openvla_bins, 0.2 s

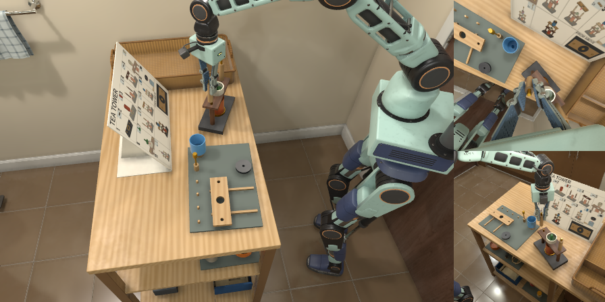R -58 -216 1108, 0 62 79, -76 -51 40, 18. Base. Camera 969, 0 -61 -79

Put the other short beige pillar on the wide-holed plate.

129 120 138 128 128 128 23 128 128 128
